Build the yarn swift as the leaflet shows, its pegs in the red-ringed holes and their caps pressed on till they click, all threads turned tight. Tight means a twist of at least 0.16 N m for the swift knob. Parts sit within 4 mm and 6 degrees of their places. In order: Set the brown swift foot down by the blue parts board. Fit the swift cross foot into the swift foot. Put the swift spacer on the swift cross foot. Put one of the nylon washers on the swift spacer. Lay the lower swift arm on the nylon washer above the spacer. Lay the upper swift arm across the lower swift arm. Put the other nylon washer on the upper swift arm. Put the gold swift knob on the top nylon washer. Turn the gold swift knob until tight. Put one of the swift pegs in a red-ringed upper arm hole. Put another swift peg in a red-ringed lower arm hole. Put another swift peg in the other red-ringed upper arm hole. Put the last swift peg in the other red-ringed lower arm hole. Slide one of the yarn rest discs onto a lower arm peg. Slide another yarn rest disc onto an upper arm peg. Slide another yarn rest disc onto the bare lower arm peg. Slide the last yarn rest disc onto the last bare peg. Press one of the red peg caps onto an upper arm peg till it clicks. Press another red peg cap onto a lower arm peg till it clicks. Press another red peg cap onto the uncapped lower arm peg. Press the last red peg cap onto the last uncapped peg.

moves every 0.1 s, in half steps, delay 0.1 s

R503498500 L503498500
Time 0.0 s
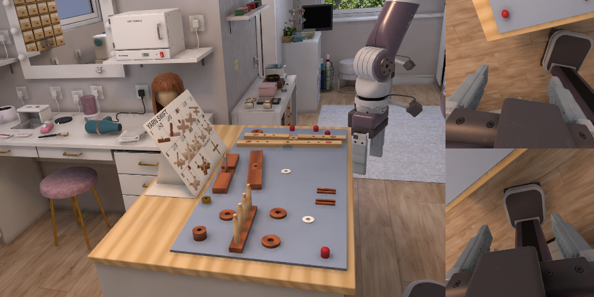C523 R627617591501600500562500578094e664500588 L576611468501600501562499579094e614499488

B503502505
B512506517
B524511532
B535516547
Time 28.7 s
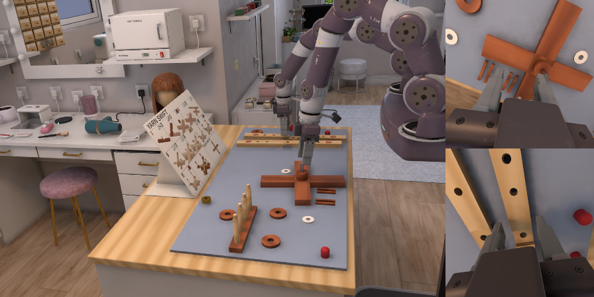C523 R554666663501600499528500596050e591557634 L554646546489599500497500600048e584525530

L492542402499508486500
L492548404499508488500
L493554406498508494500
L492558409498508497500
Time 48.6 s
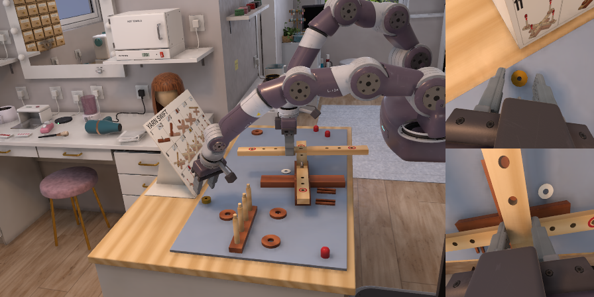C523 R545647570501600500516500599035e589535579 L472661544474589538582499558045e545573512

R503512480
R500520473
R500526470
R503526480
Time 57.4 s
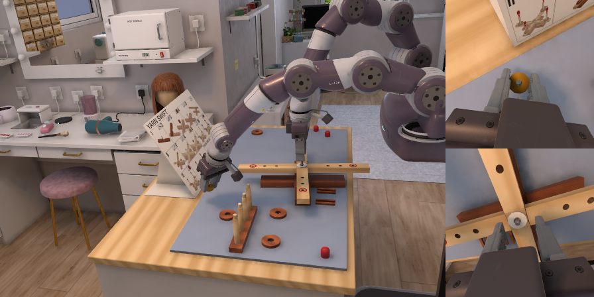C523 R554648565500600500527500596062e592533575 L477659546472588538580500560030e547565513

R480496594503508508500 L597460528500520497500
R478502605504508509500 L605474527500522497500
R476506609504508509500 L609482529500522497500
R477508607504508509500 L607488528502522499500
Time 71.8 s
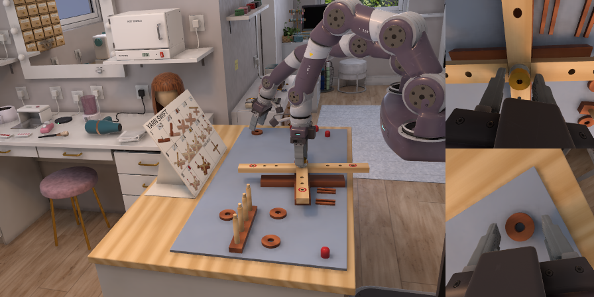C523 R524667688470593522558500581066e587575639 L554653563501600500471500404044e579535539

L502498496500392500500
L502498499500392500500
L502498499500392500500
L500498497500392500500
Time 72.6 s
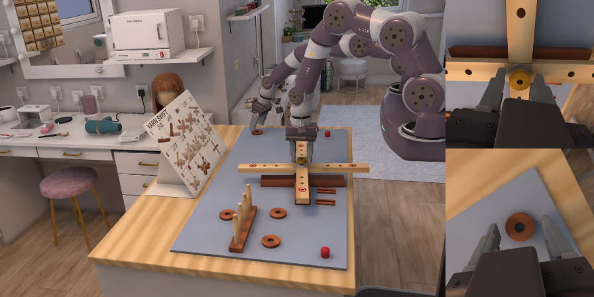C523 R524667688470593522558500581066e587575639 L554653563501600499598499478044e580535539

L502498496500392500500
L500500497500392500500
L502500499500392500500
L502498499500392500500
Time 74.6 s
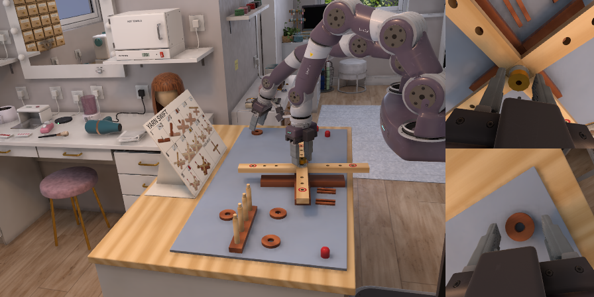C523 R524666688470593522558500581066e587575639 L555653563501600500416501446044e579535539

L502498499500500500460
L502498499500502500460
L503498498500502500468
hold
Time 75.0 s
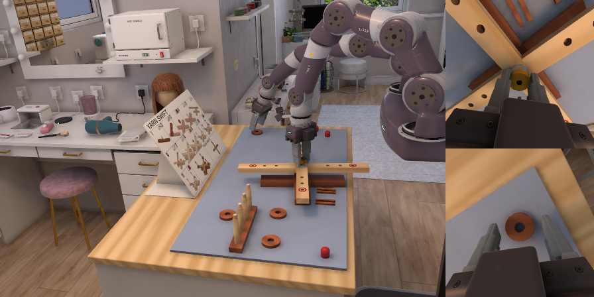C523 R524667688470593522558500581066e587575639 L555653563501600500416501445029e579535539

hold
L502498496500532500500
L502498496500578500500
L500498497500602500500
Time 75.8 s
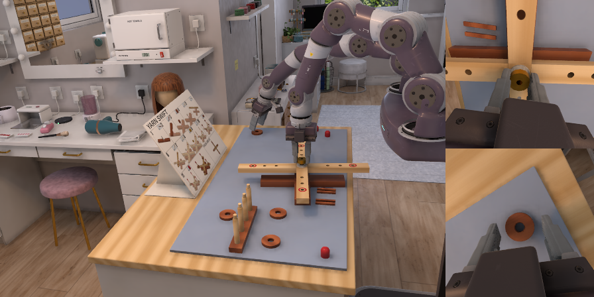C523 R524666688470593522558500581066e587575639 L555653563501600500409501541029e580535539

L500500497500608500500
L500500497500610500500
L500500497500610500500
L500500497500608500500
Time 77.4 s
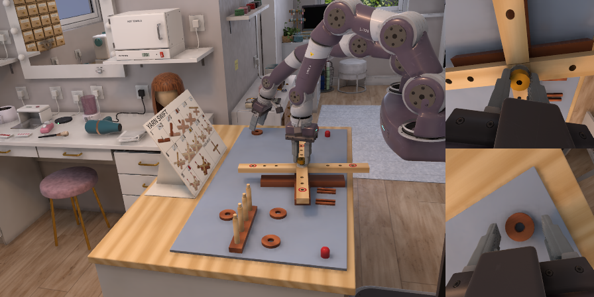C523 R524667688470593522558500581066e587575639 L555653563500600500584499445029e580535539

L500500497500608500500
L500500497500608500500
L500500497500608500500
L500500497500610500500
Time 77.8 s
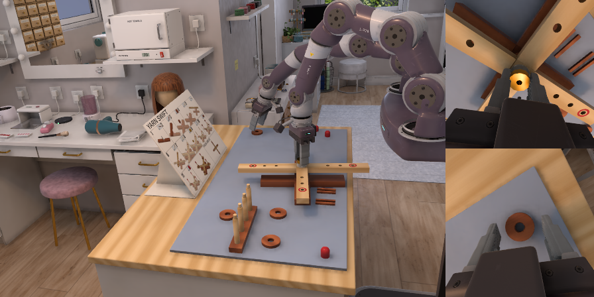C523 R524666688470593522558500581066e587575639 L555653563501600500517500401029e580535539

L500500497500608500500
L500500497500574500500
L500500497500532500500
hold
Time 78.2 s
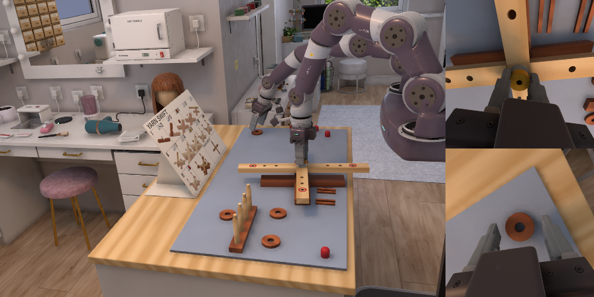C523 R524666688470593522558500581066e587575639 L555653563501600500454500411029e580535539

hold
L500500497500498500515
hold
hold
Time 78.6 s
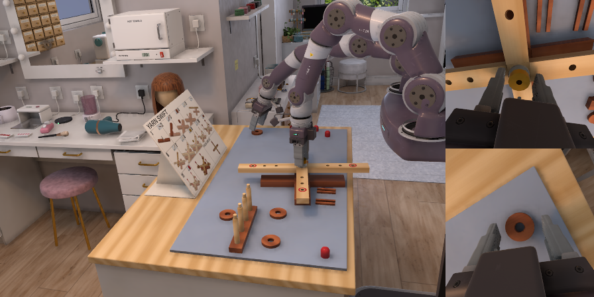C523 R524667688470593522558500581066e587575639 L554653563501600500454501411044e579535539

L503498498500468500500
L503498498500424500500
L502498499500398500500
L500498497500392500500
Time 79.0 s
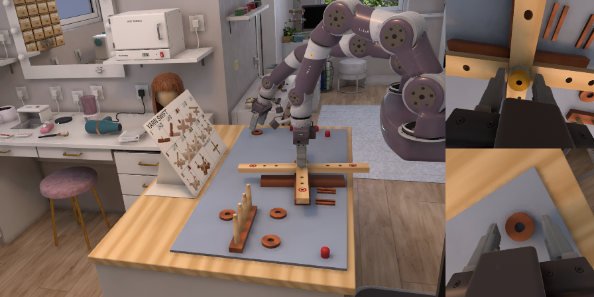C523 R524666688470593522558500581066e587575639 L555653563501600500489500401044e579535539

L500498497498392501500
L500498497498392501500
L502498499500392500500
L503498498500390500500
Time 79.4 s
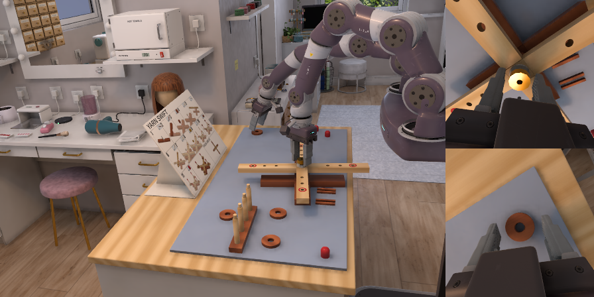C523 R524667688470593522558500581066e587575639 L554653563501600500566499425044e580535539

L502498496500392500500
L500500497500392500500
L502500499500392500500
L502498499500392500500
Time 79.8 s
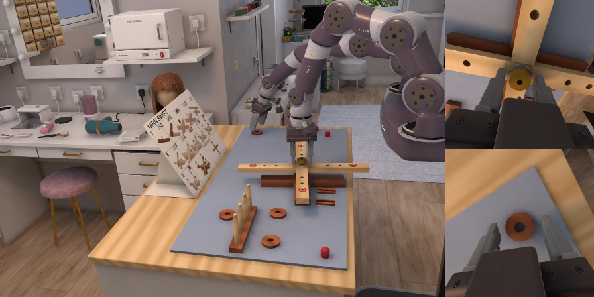C523 R524666688470593522558500581066e587575639 L554653563501600500600499497044e580535539

L502498496500392500500
L502498496500392500500
L502498499500392500500
L502498499500392500500
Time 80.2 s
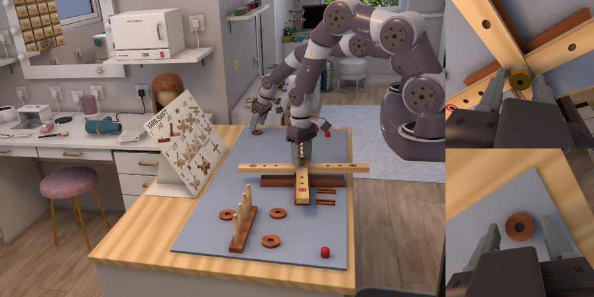C523 R524666688470593522558500581066e587575639 L555653563501600499570500571044e580535539

L500498497500392500500
L500498497500392500500
L502498499500392500500
L502500499500392500500
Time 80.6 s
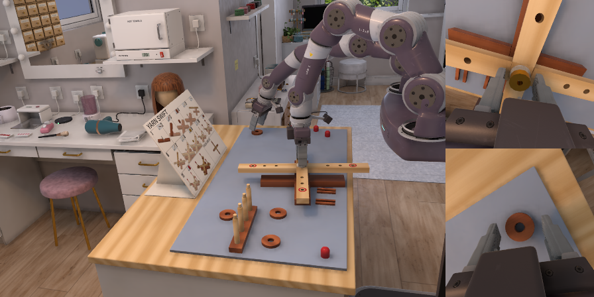C523 R524667688470593522558500581066e587575639 L555653563501600499495501600044e579535539

L502500499500392500500
L500498497500394500500
L502498496501392502500
L503498498501392502500
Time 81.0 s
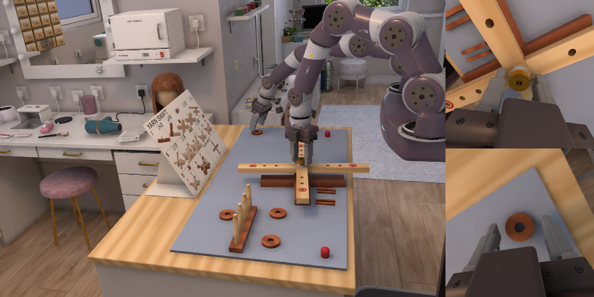C523 R524667688470593522558500581066e587575639 L554653563502600499424502565044e579535539

L502498499500392500500
L500498497500392500500
L500498497500392500500
L502498499500394500500
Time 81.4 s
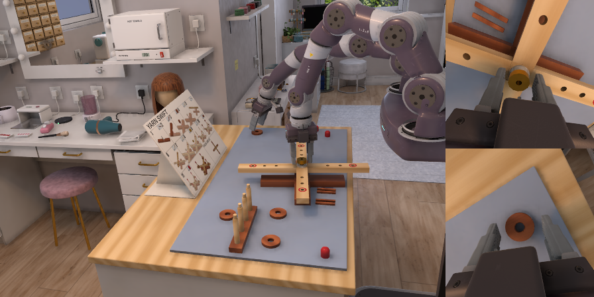C523 R524667688470593522558500581066e587575639 L555653563501600500401501488044e579535539

L502498499500426500500
L502498496500470500500
hold
L500498497500500500460
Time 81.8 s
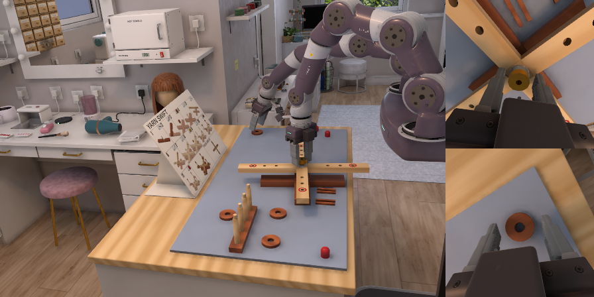C523 R524667688470593522558500581066e587575639 L555653563501600500415501447044e579535538

L502500499500500500460
L502500499500500500490
L502500499500500500490
L502500499500502500490
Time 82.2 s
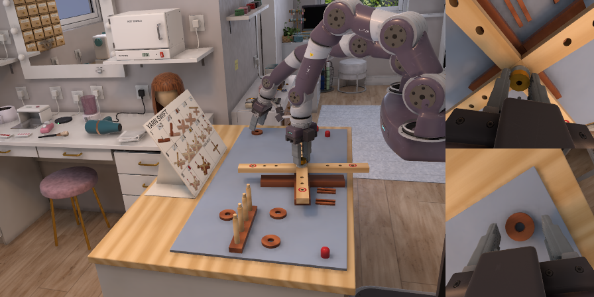C523 R524666688470593522558500581066e587575639 L555653563501600500416501446031e579535539

L502500499500534500500
L502500499500576500500
L502500499500600500500
L502500499500608500500
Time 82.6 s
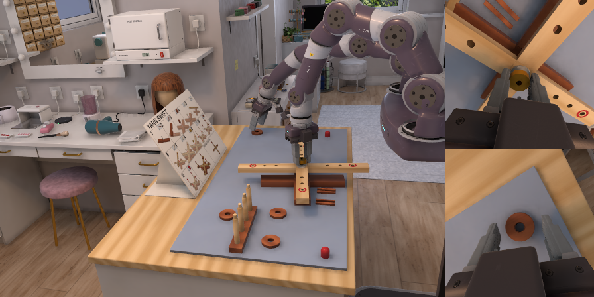C523 R524666688470593522558500581066e587576639 L555653563501600500402501482031e579535539

L502500499502608499500
L502500499502608499500
L502500499500608500500
L503500498500608500500
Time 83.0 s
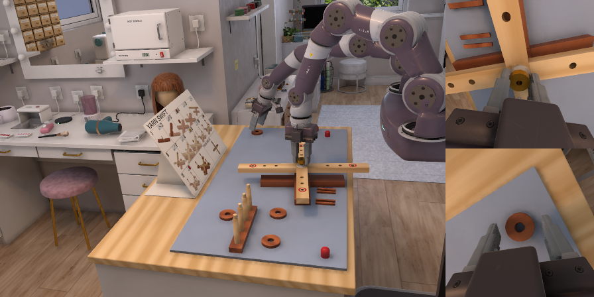C523 R524667688470593522558500581066e587576639 L554653563501600500420501560031e579535539

L503500498502606499500
L503500498502608499500
L503500498500608500500
L502500496500608500500
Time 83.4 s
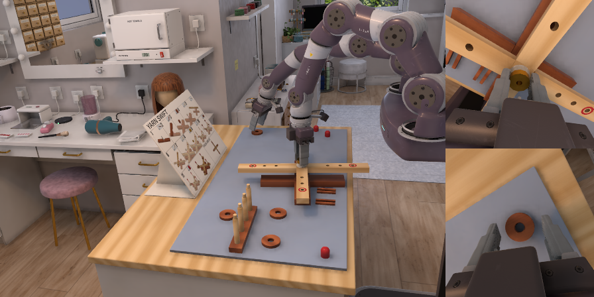C523 R524667689470593522558500581066e587575639 L554653563501600500489500599031e580535539

L502500496499608498500
L502500496500608500500
L502500496502608499500
L502500496500608500500
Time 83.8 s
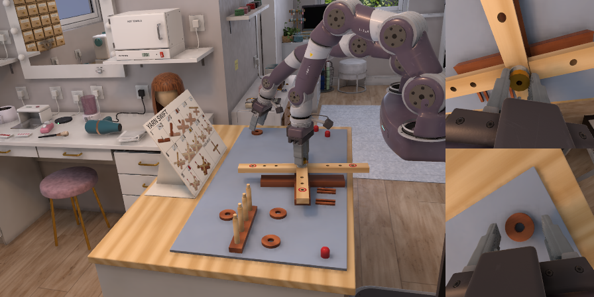C523 R524667689470593522558500581066e587575639 L554653563501600500565500576031e580535539

L502500496500608500500
L502500496500608500500
L502500496500608500500
L501500494500608500500
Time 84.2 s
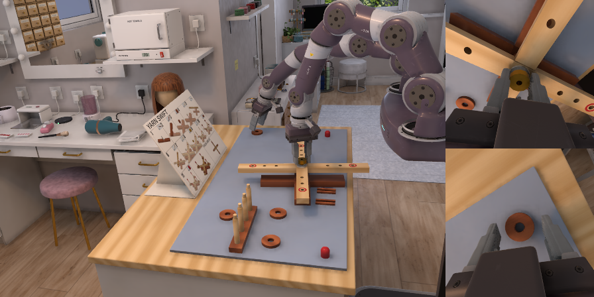C523 R524667689470593522558500581066e587575639 L555653563501600500600499505031e580535539

L501500494500608500500
L501500494500608500500
L499500496500608500500
L499500496500608500500
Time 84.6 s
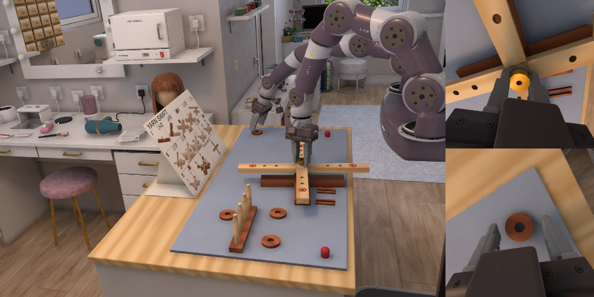C523 R524667689470593522558500581066e587575639 L555653563501600500571499430031e580535539

L500500497500608500500
L500500497500608500500
L500500497500608500500
L500500497500606500500
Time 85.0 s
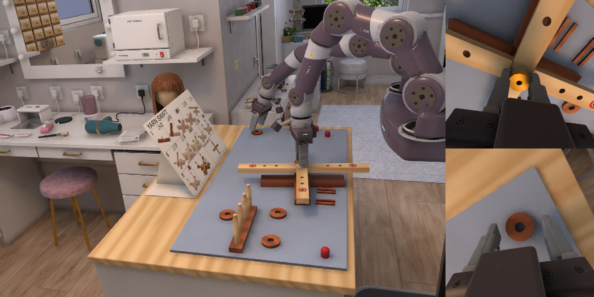C523 R524666688470593522558500581066e587575639 L555653563501600500497500400031e580535539

L500500497500574500500
L500500497500532500500
hold
hold
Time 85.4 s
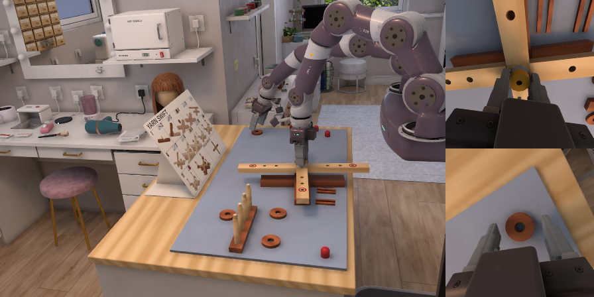C523 R524666688470593522558500581066e587575639 L555653563501600500455500411031e579535539

L500500497500500500513
hold
L500500497500498500500
L502498499500466500500
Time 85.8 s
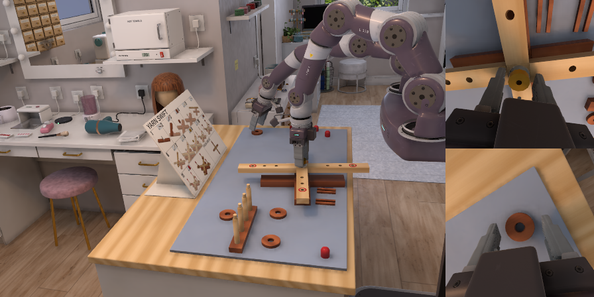C523 R524667688470593522558500581066e587575639 L555654563501600500455500411044e579535539

L502498499500422500500
L502498499500400500500
L500498497500394500500
L500498497498392501500
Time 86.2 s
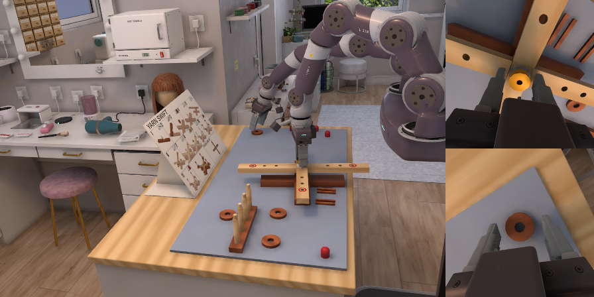C523 R524666688470593522558500581066e587575639 L555653563501600500511500401044e579535539

L502500496498392501500
L503500498500392500500
L502498499500392500500
L500498497500392500500
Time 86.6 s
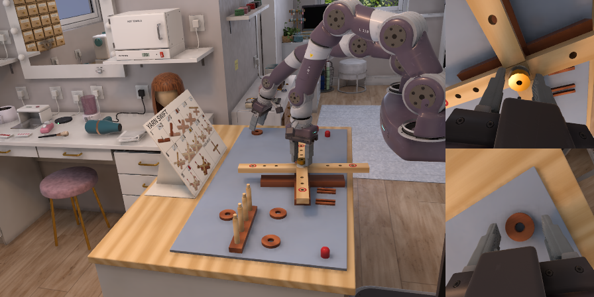C523 R524667688470593522558500581066e587575639 L555654563501600500581499441044e579535539

L500498497500392500500
L503498498500390500500
L503498498500392500500
L500498497499392498500
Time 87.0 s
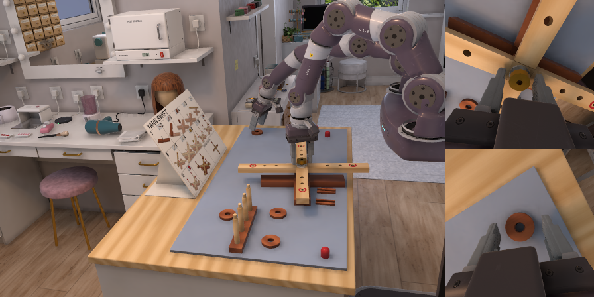C523 R524667688470593522558500581066e587575639 L555653563501600500598499519044e580535539

L500498497499392498500
L502500499500392500500
L502500499500392500500
L502498496500392500500
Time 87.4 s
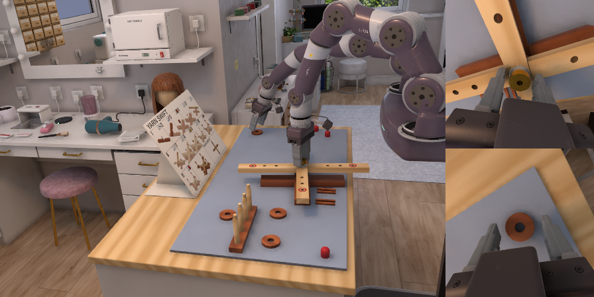C523 R524667688470593522558500581066e587575639 L555654563501600499553500585044e579536539

L500498497500392500500
L502498499500392500500
L502498499498392501500
L502498499498392501500
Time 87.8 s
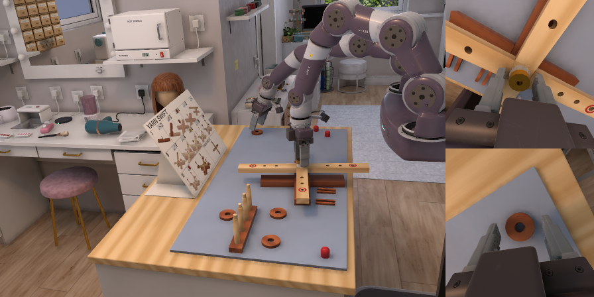C523 R524666688470593522558500581066e587575639 L555654563502600499474501596044e579536539

L502498499500392500500
L500498497501392502500
L500498497501392502500
L503498498500392500500
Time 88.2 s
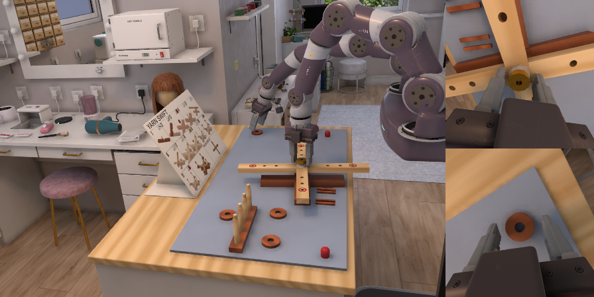C523 R524667688470593522558500581066e587575639 L554653563501600500411501546044e579535539

L503498498500392500500
L500500497500392500500
L500500497500394500500
L500498497500424500500
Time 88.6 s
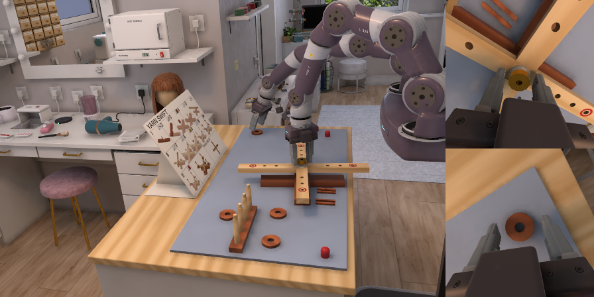C523 R524666688470593522558500581066e587575639 L554654563501600500406501467044e579535539

L502498499500468500500
hold
L503498498500502500460
L502498496500502500460
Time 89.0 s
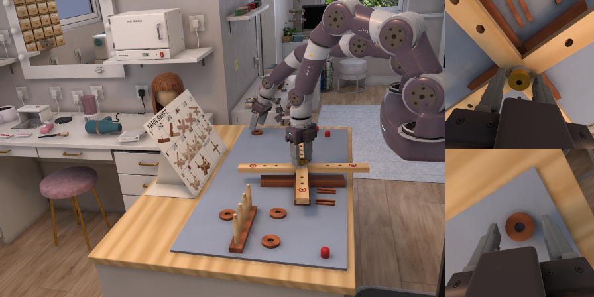C523 R524667688470593522558500581066e587575639 L555654563502600500417501445042e579535539

L500498497500500500490
L500498497500500500490
L500498497500502500490
L500498497500534500500
L500498497501576502500
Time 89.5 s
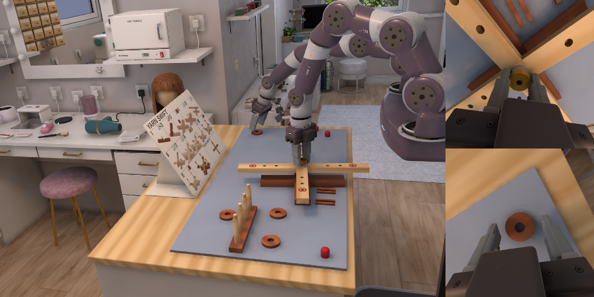C523 R524666688470593522558500581066e587575639 L555654563502600500416501446031e579535539

L500498497501600502500
L502498496500608500500
L502498496500608500500
L500498497500608500500
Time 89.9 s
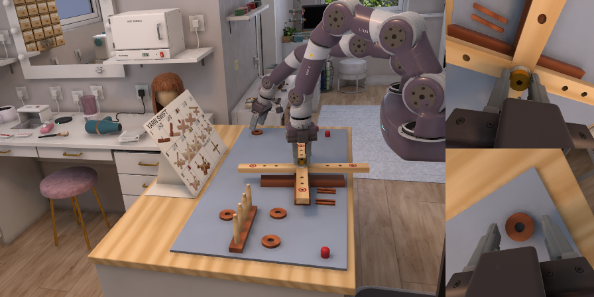C523 R524667688470593522558500581066e587575639 L555654563502600500401502511031e579535539

L500498497500610500500
L500498497502608499500
L500498497502608499500
L500498497501608502500
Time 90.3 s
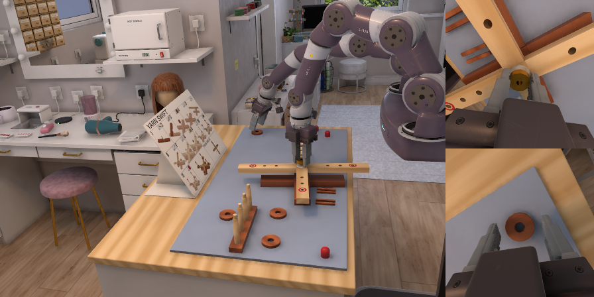C523 R524666688470593522558500581066e587575639 L555654563502600499440502580031e579536539

L500498497501608502500
L502498496502608499500
L502498496502610499500
L500500497502608499500
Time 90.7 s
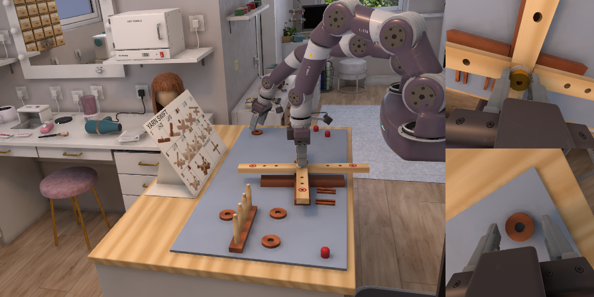C523 R524667688470593522558500581066e587575639 L555654563501600499518501598031e579536539

L500500497500608500500
L502500496501608502500
L502500496503608500500
L500500497500608500500
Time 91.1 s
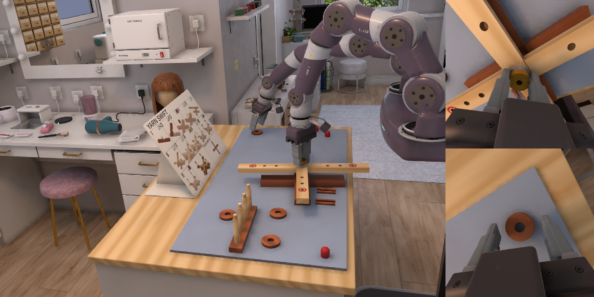C523 R524666688470593522558500581066e587575639 L555654563501600499585500553031e579536539

L500500497500608500500
L500500497500608500500
L502500499500608500500
L503500498500608500500
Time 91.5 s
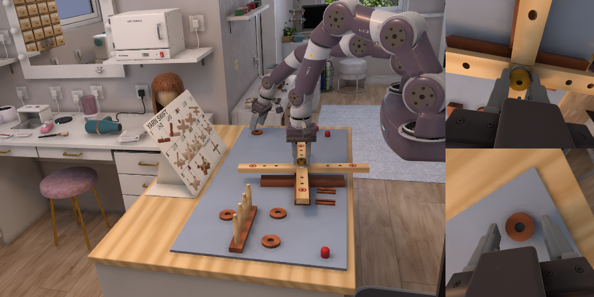C523 R524666688470593522558500581066e587575639 L554654563501600500597499474031e579536539

L502500499500608500500
L500500497500608500500
L500500497500608500500
L502500496500608500500
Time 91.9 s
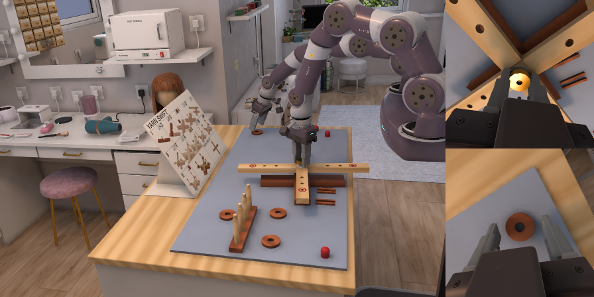C523 R524666688470593522558500581066e587575639 L554654563501600500547499412031e579536539

L502500496500608500500
L500500497500608500500
L500500497500576500500
L500500497500532500500
